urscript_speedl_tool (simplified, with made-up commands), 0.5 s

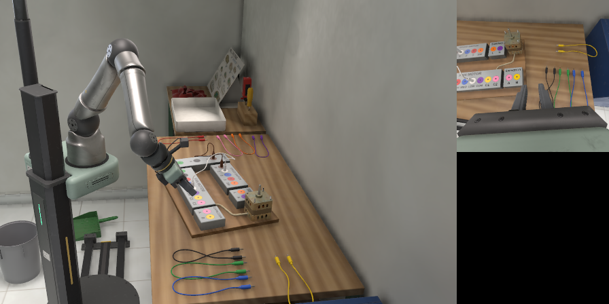R -80 726 1239, 59 78 23, 36 0 -93, 23. Base. Camera 1805, 2 43 90, 100 -5 0

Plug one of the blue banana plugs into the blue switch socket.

speedl(in_tool([0.000, 0.000, 0.000, 0.00, 0.00, 0.00]), a=5)
rq_move(202)
set_base([-0.092, -0.105, 0.000])
